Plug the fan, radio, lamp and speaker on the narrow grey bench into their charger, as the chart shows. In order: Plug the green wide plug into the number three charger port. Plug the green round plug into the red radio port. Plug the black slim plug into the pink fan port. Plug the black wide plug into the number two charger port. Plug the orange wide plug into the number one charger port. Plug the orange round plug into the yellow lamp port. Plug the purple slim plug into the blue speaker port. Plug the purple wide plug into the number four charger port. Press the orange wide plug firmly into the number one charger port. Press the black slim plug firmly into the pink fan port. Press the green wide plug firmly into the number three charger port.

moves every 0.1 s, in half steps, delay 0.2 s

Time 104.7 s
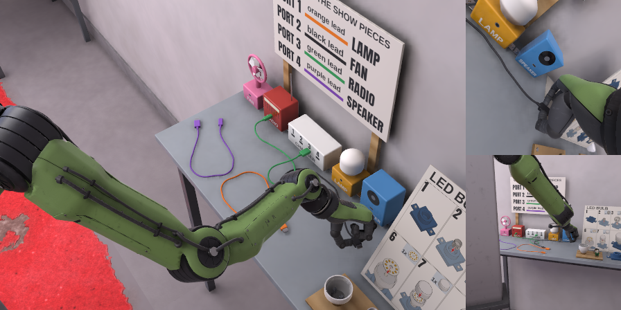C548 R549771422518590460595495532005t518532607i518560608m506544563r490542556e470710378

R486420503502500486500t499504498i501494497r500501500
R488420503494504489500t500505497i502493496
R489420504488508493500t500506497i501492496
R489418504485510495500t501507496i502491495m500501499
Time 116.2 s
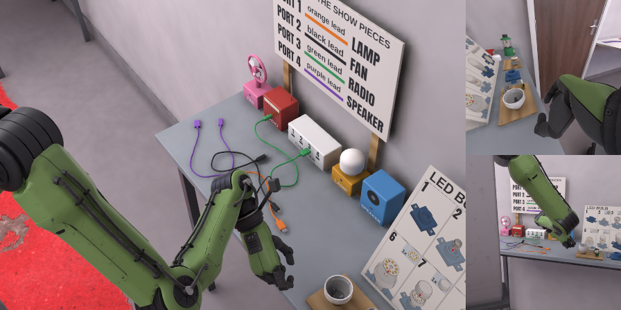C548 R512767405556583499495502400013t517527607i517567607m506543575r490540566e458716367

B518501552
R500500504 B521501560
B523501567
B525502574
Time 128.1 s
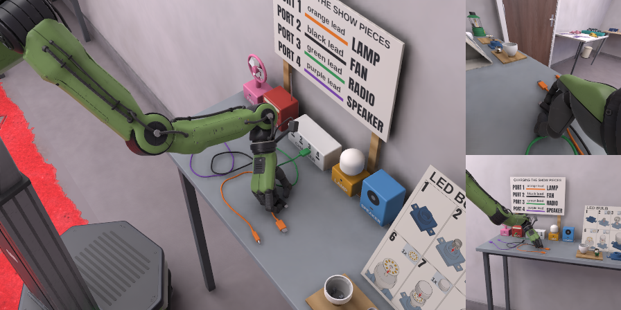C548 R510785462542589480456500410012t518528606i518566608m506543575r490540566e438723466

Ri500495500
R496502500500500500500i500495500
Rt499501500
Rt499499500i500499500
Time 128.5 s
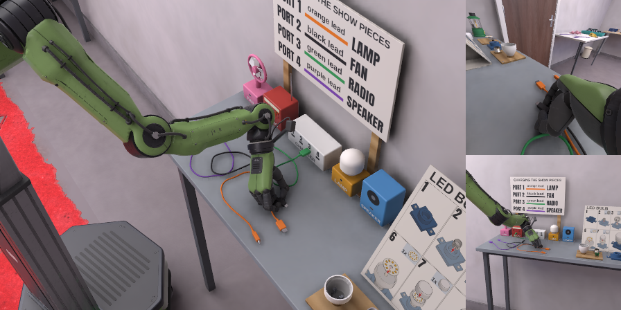C548 R509785462542588479456500410004t518532606i518560608m506543575r490540566e437723465

Rt500503498i501497498m500500498r500500498
R500496500t500506496i501494496m500500497r500500497
R500486500498500500500t500508496i501493496m500500497
R500472500496500500500t501505499i501494498m500500497r500500497
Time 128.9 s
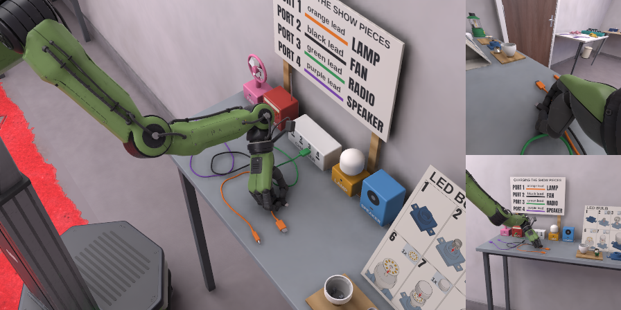C548 R508785462542588479456500410002t518534605i519558607m506543573r490540565e437723465

R498464500494500499500t500502500i500497499m500500497r500500497
R498456500494500499500m500500497
R500452500494500499500m500500497r500500497
R500468502496500500500t501503499i501496499m500500497
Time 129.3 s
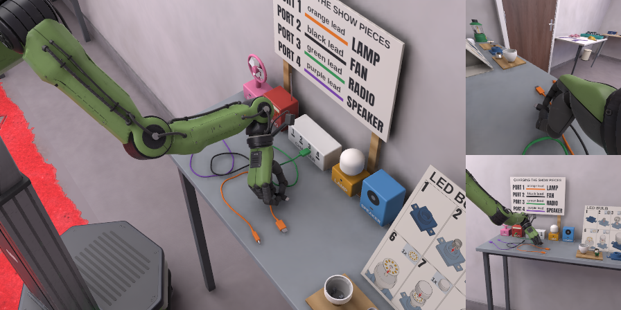C548 R508778462542587476456496410002t518534606i518558607m507544569r490540561e437722463

R500488500m500500497r500501497
hold
Rt501504499i501495498m500501498r500501498
hold
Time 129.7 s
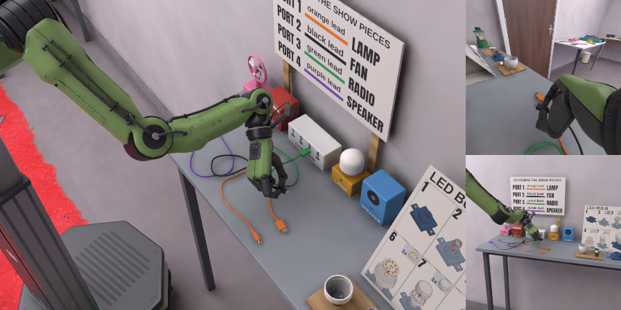C548 R509774462542587474456495410002t518534606i519558608m507544566r490541558e438721462

hold
R500512500502500500500m500500499r500501499
R502526502504500500500
R502538502506500501500
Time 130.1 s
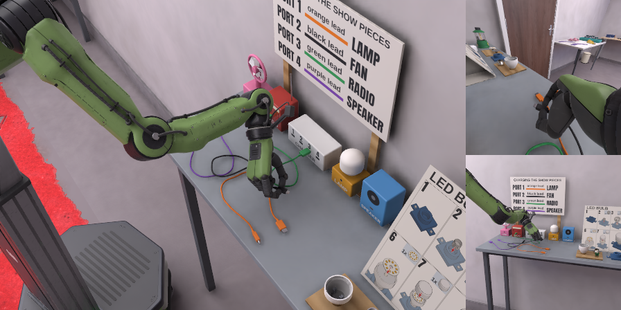C548 R509775462542587475456495410002t518534606i519557608m507545564r490542557e438721462

R504544502506500501500
R502538502506500501500
R502528502504500500500
hold
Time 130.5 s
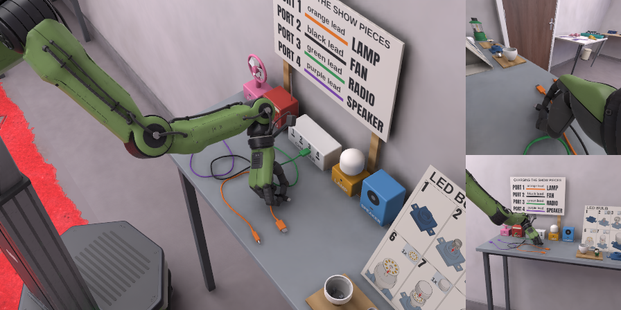C548 R509783462542588478456499410002t518534606i519557608m507544564r490542556e437723465

R500504502
hold
hold
Rt500503499i500497499
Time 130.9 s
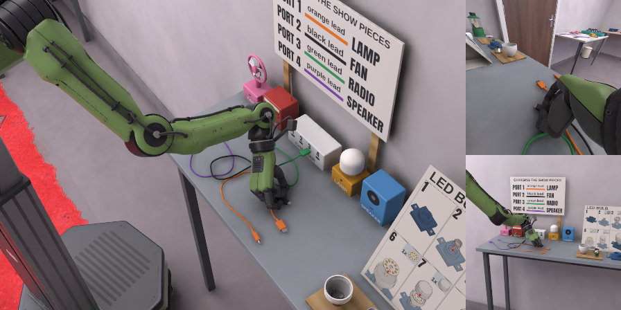C548 R509785463541589479456500410002t518534606i519557608m507544564r490542556e437723466

Rt500501500i500499500
Rt500499500i500501500
Rt500497500i500502500
Rt500496501i500504499
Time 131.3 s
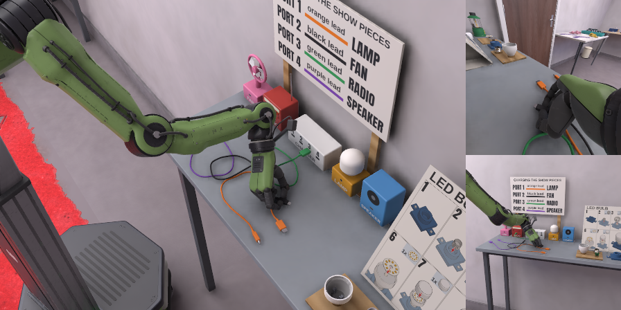C548 R509785463541589479456500410003t518533607i519558609m507544564r490542556e437723466

Rt500494501i499507499m500500501r500500501
Rt500494501i499508500m500499505r500499505
Rt500497499i499506500m500500506r500498506
Rt499499499m500500506r500498507
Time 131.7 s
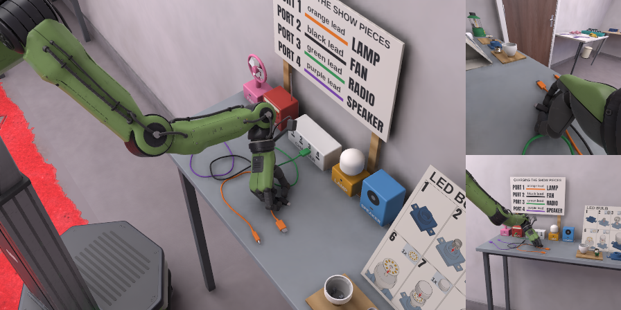C548 R509785463541589479456500410012t518527607i518565608m507544565r490542558e437723466

Rm500500506r500499505
hold
Rr500500502
R500494502
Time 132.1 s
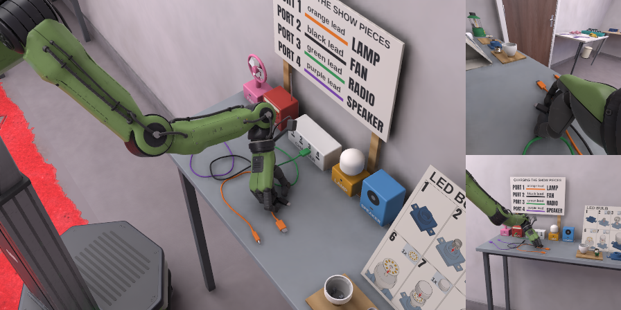C548 R509785463541589479456500410014t517526606i518568608m507544573r490540565e437723466

R498474504496496500500
R493460511494488503500
R481466530497468512500
R469478545498450518500
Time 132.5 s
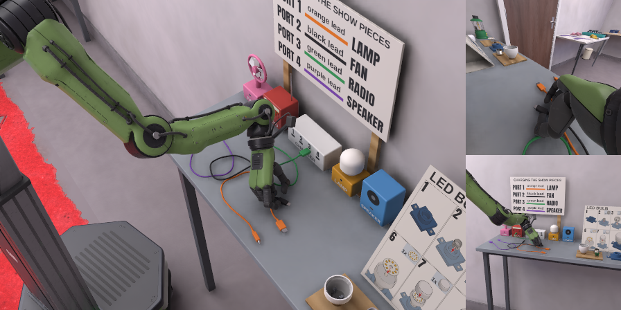C548 R509780464542589479459498409014t517526606i518568608m507544574r490540566e437722464

R462484550498444518500
R464486552500442518500
R466486553500440516500
R466486555500440516500
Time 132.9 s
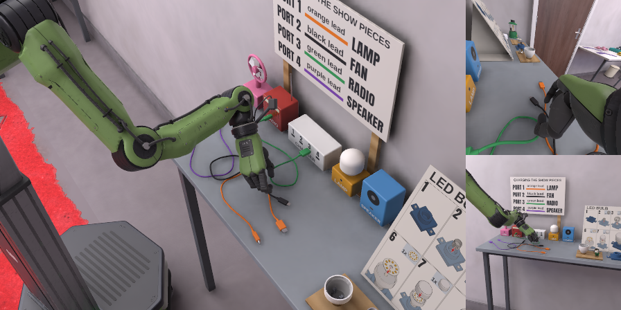C548 R501776475535593494499494400014t517526606i518568608m507544574r490540566e430723455

R466486557498442516500
R466488557498444514500
R473490547499456510500
R480494534499470506500
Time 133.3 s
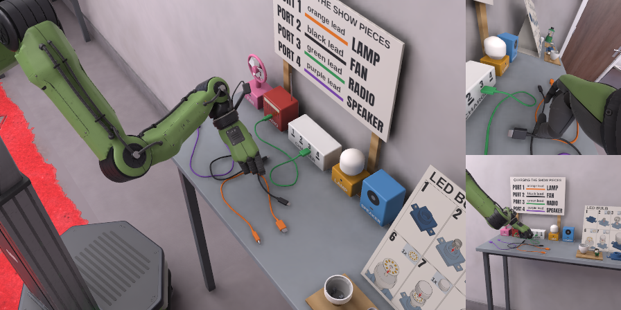C548 R494773487524597506542495409014t517526606i518568608m507544574r490540566e426723449

R490498519500484504500
hold
hold
hold
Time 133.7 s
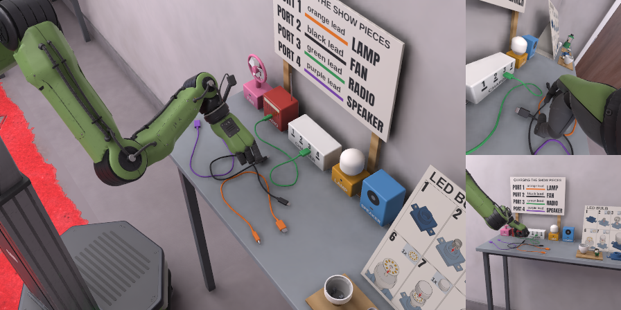C548 R491772491520598508555496416014t517526606i518568608m507544574r490540566e424723448

R508512517504500502500t501502500i500498500
R519524532505498507500t500501500
R522528539505496509500t500504499i500496499m500500499r500500499
R520528536505496509500t500502500i500499500m500500501r501500500
R514526520503498506500t500503499i500496499m500500499r500500499
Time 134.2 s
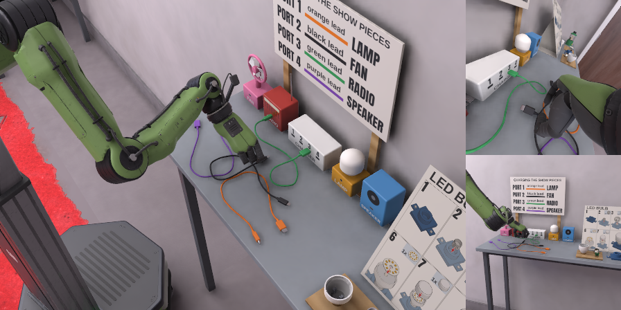C548 R493776496516598511555500417012t517527606i518566608m507544574r490540566e425727454

R508522501t500501500i500498500m500500501r500500501
R505514490i500498499r499500500
R507510489t501504499i501495498m500500498r500500498
R507510489t501500500i500499500m499500500r500501500
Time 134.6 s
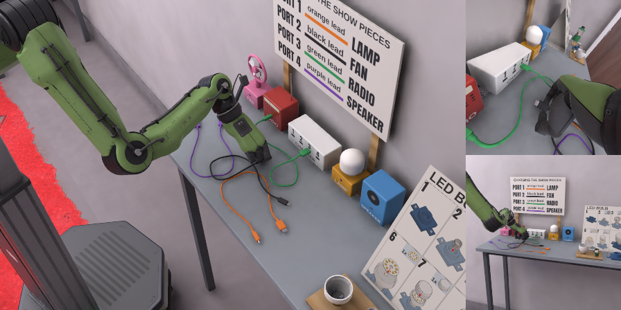C548 R496781499512598514557504418008t517530606i518563607m507543574r490540566e425728458

R507508491498500498500t501503499i501496499m500500499r500500499
R507508491t500499501i500502502m500500502r500500502
R505508490
R503512494500500500500i499503501r500500501
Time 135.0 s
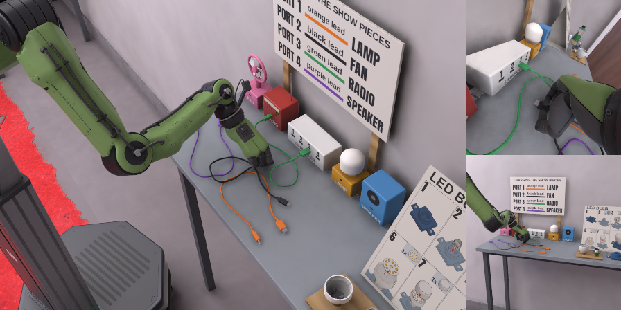C548 R498783497513598513557503418004t518532605i519560606m506543573r490541565e425728458

R500516496500500502500
R500516498i499503502
Ri499504504
hold
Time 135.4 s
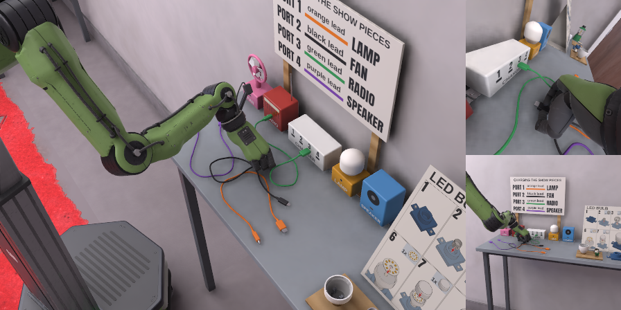C548 R498784496513598513557503418005t518532606i519560604m506543574r490540566e425728458

Ri498505505
R498510500t499496500i497510506
R498500500i497511507
R498492498498500500500i497512507
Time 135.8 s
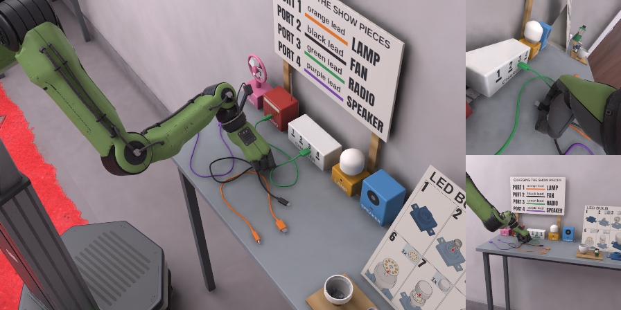C548 R498784496513598513557503418005t518532606i519560604m506543574r490540566e425728458

R501494494t500499500i497510505
R501500494498502500500i499503500
R500504496i501496497
R498508498500500500500i501494497
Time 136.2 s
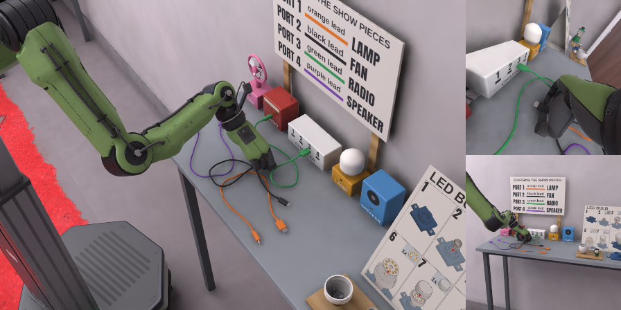C548 R498783495513598512557502418015t517528606i516572611m506543574r490540566e426727457

R498512500i501495498
R500514500502500500500
hold
hold
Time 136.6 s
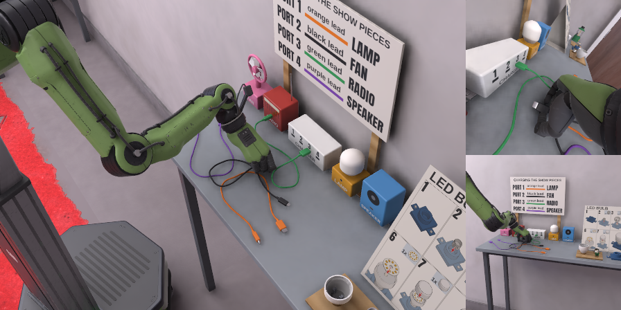C548 R498785494513598512556503417012t517528606i517567608m506543574r490540566e425728457

hold
R498496502t500502500i500496500
R498490502498500500500t500503500i500495500
R500492502
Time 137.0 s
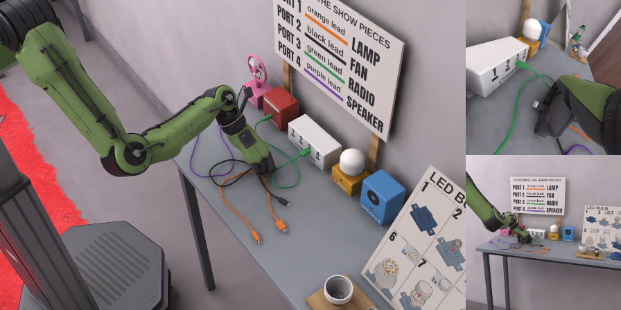C548 R498785494513598512556503417012t517528606i517566608m506543574r490540566e425728457

R500496502t500503500i500495500
Ri500495500
Rt500501500i500499500
R500504500t500500499i500498499m500500499r500500499
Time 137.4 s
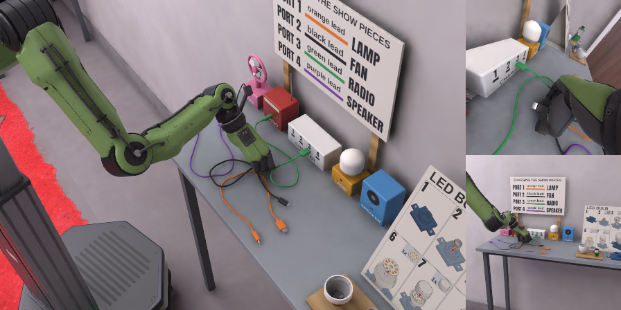C548 R498784495513598512556502417006t517531607i518561608m506543574r490540566e425727457

R500508500500500500500t501503497i501497497m500500497r500500497
R500508498t501504498i501495497
R502510498500500500500m500500497r500500497
Rm500500497r500500497
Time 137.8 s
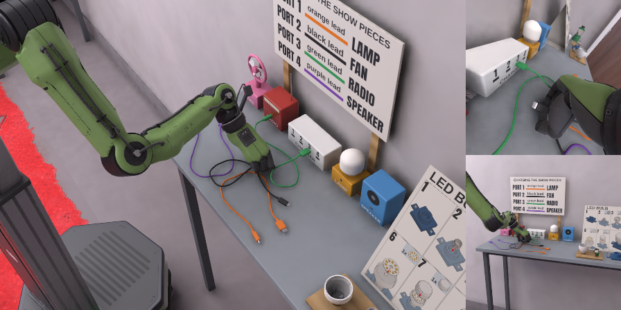C548 R498785495513598512556503417005t518532605i518560607m507543573r490540564e425728457

Rm500500497
Rm500500497r500500497
hold
R502508496t500503499i501493498m500500497r500501497
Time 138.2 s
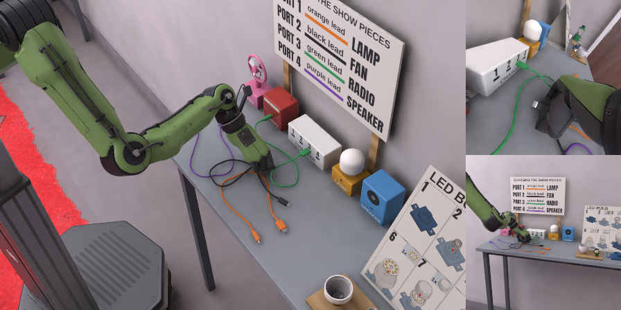C548 R498785495513598513557503418005t518532605i518561607m507544569r490540561e425728457

R502500496496508504500t500505498i501492497m500500497r500501497
R503490494493520507500m500500497
R503480494495534506500t500506497m500501497r500501498
R501470490498542498500
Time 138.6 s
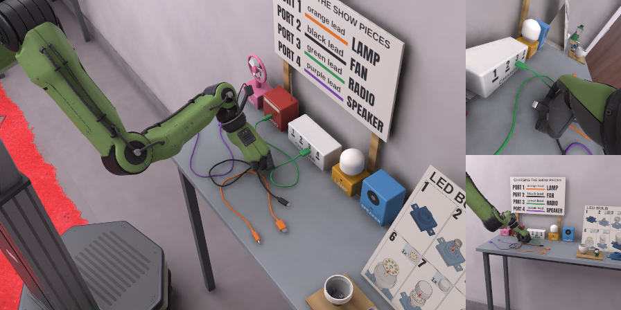C548 R498784494511599510551503414005t518532606i518560607m507544565r490541557e427728460

R500464468500540484500
R498464443499534472500
R493474433500530468500
R485486434501530470500
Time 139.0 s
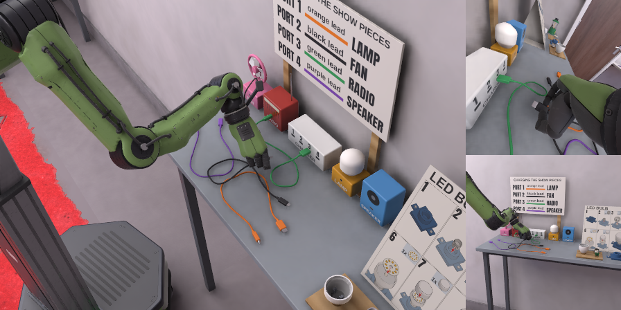C548 R499777488524597504525498403005t518532607i518559607m507545563r490542556e429726458

R474498441501534474500
R468506446500538478500
R465522450502538482500
R469534454501534488500
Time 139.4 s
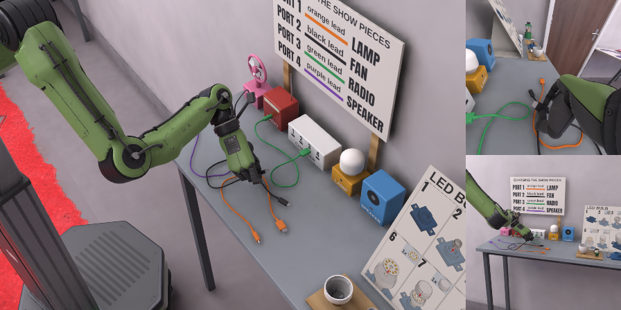C548 R494776474543590497499497400005t518532607i518559607m507545563r490542556e425723448

R477542471500524498500
R489538491502512504500
R496522502
hold
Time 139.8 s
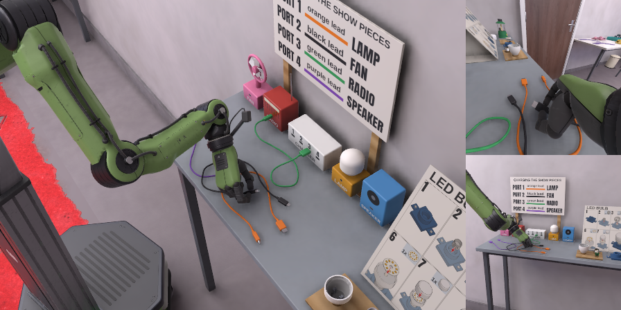C548 R490784467545589490481499402005t518532607i518559607m507545563r490542556e422725448

R498504500t500508496i501492498r500501500
Rt501507497i501493498
hold
Rt501509496i501493497
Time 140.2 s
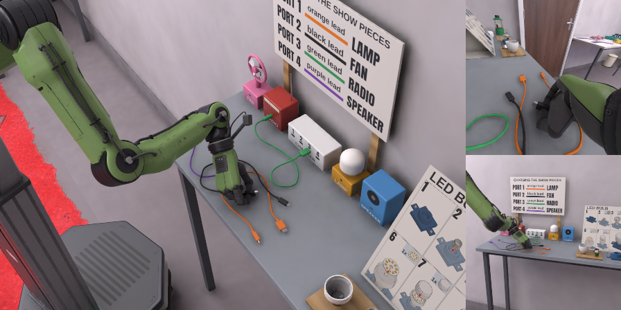C548 R489785467544589490481499402000t518535606i519555606m507545563r490543556e422725449

Rt501504498i501497498
Rt500500499i500500499
Rt500498500i500502500
Rt500497500i500503500
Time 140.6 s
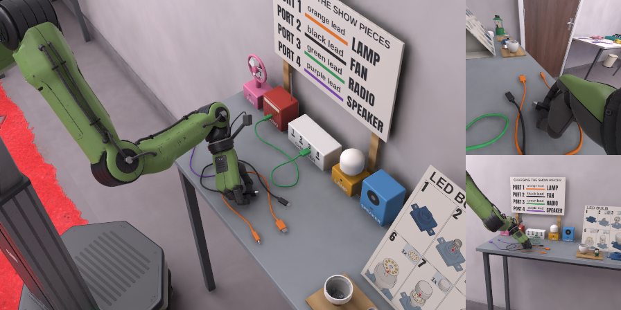C548 R489785467544589490481499402000t518535606i519555606m507545563r490543556e422725449

Rt500496500i500504500
Rt500494500i499508500m500499503r500499502
Rt499496500i498508501m500500506r500498506
Rm500498507r500497507
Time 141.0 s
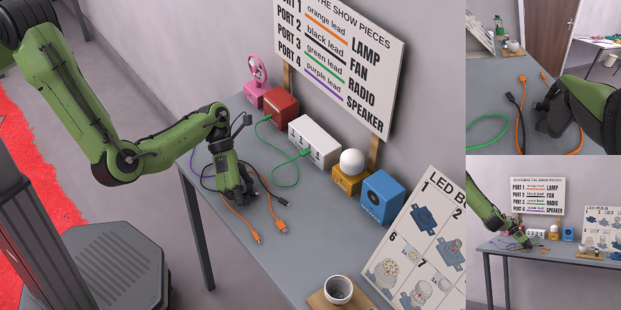C548 R489785467544589490481499402007t518530606i519560606m507544563r490543556e422725449

Rm500500506r500498506
Rm500500505r500499504
Rm500501504r500500503
hold
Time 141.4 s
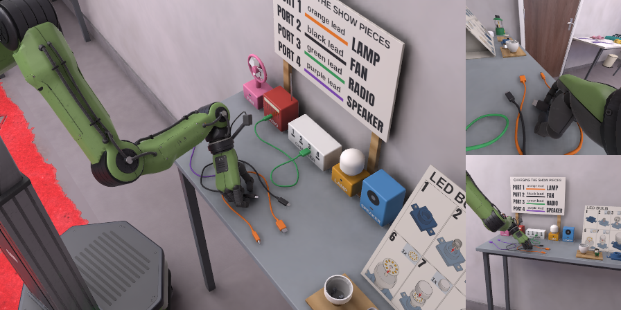C548 R489785467544589490481499402012t517528606i517566607m507543572r490540564e422725449

R500490500498500500500
R500472500496500498500
R514462500494502495500
R539462496494506495500
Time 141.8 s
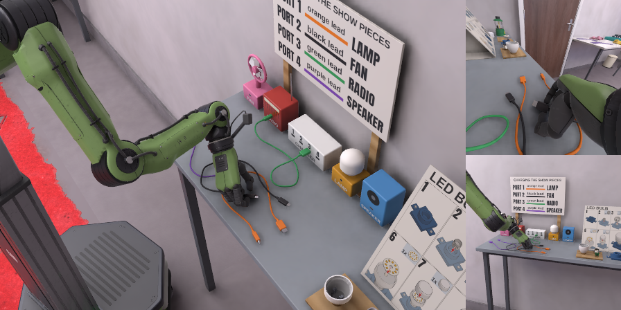C548 R489782467545589489481498402012t517528606i517566607m507544574r490540566e422724448

R551468494494508495500
R545480493496508498500
R531488495498506498500
R512492497
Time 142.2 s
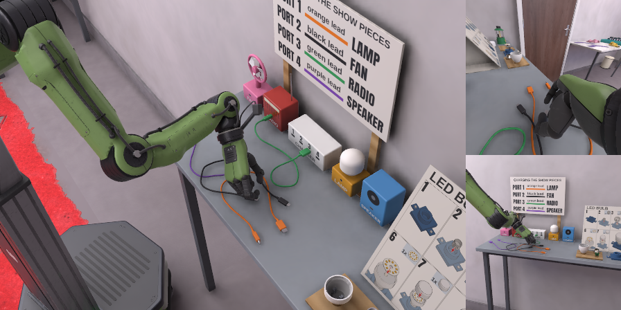C548 R498775466547587484476495403012t517528606i517566607m507544574r490540566e429722451

hold
hold
hold
hold
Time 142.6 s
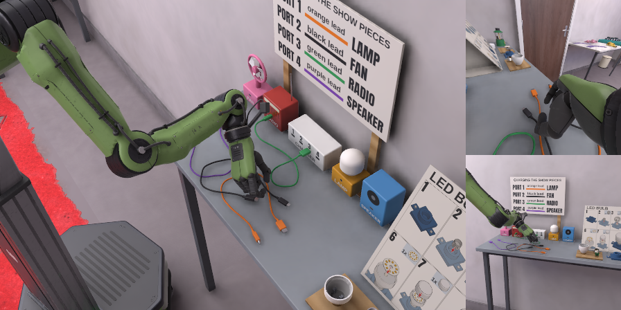C548 R500774466547587483475495403012t517528606i517566607m507544574r490540566e430722452

R523512492502514500500
R546524487504530500500
R548534487506534501500
R535538492508528503500
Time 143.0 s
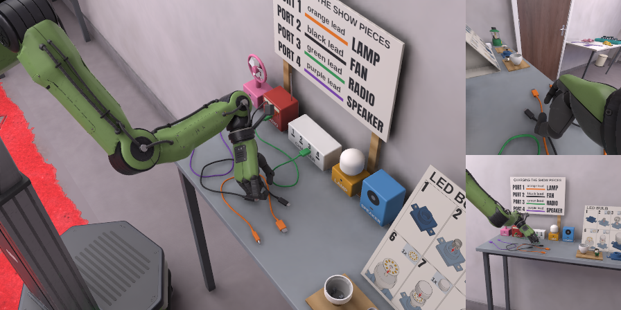C548 R505777464545587479464496407012t517528606i517566607m507544574r490540566e433722458

R519532496506516503500
R506524497504506500500
R500518498
R500512500502500498500
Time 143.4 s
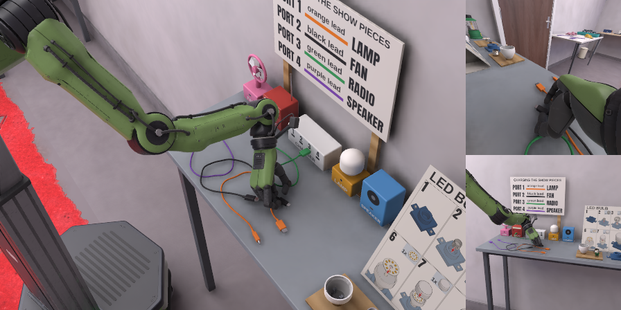C548 R510784462540589477452499412012t517528606i517566607m507544574r490540566e438722468

R500506502
Rt500499501i500500501
hold
hold
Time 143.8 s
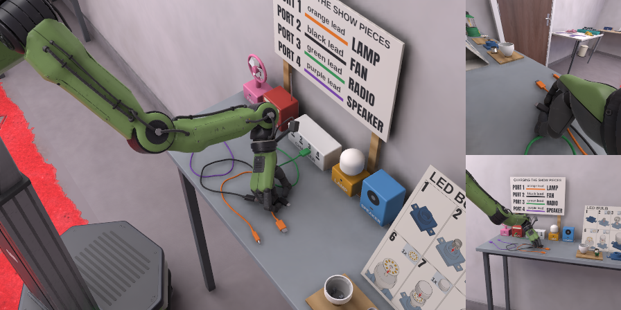C548 R510785462541589478452501412012t517528606i518566607m507544574r490540566e438722468

R500504500t500504501i500496501
Ri500495500
hold
Rt500503500i501495500
Ri501495500
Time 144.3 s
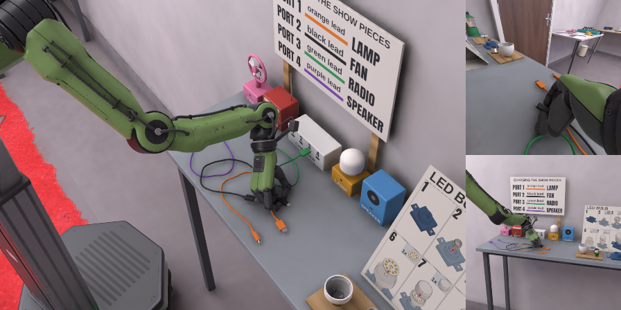C548 R510785463541589478452501412007t518531606i518562608m507544574r490540566e438722468

Rt500502500
R498504496t499503500i500495500
Rt500500499i500499499
Rt500504498i501496498m500500498r500500498
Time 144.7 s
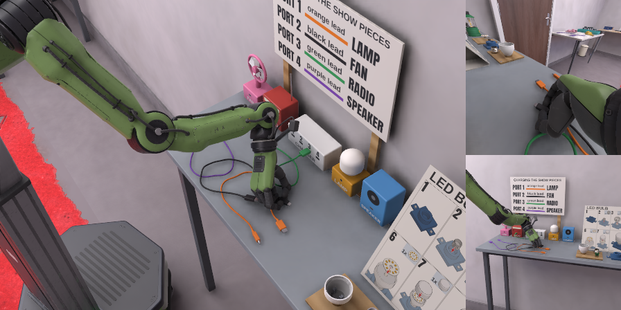C548 R510785463541588478452501412003t518532606i519558608m507544574r490540566e438722468

Rt500507496i501493496m500500497r500500497
Rt500508497m500500497
Rt500508497i501491497m500500497r500500497
R498502500i502491496m500500497r500500497
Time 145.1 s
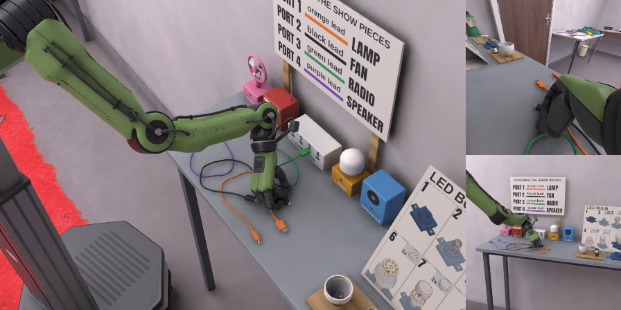C548 R510785462541589478452501412002t518534606i519557607m507544571r490540563e438722468

Rm500500497
R498500500m500500497r500501497
R500492500498500500500
R500480500496500500500t501507497i501493496m500500497r500501497
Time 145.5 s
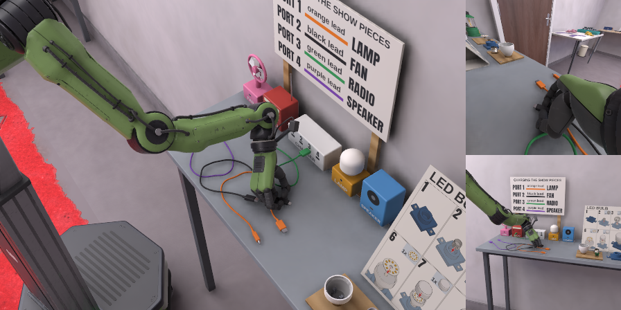C548 R510785463541589478452500412002t518534606i519557608m507544568r490540560e438723468

R500468500496500500500t501504498i500495497m500500497r500501497
R498460502494500499500t501502499i500496498m500500497
R500450500494500499500m500501498r500501499
R500458500494500501500r500501500
